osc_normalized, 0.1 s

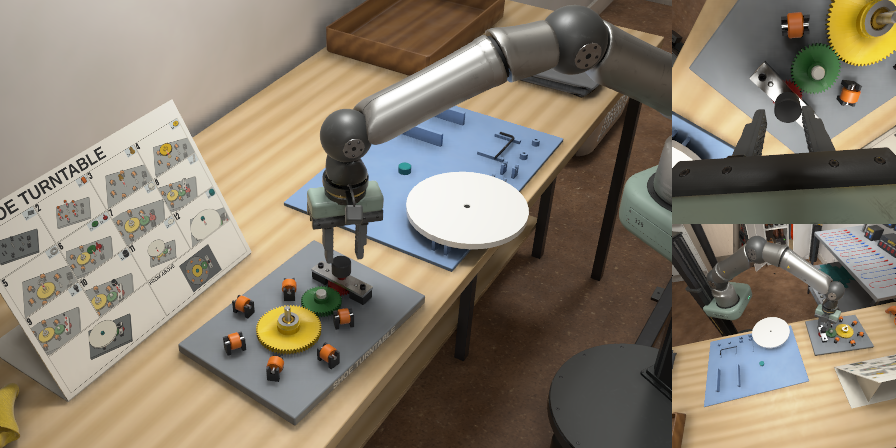R 702 -132 95, 1 -3 -100, 96 -30 1, 39. Base. Camera 1254 827 1003, -39 -69 -61, -87 50 -1

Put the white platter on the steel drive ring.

[-0.096, 0.023, 0.039, -0.107, 0.007, 0.133, 0.30, 0.000, 0.000, 0.000]
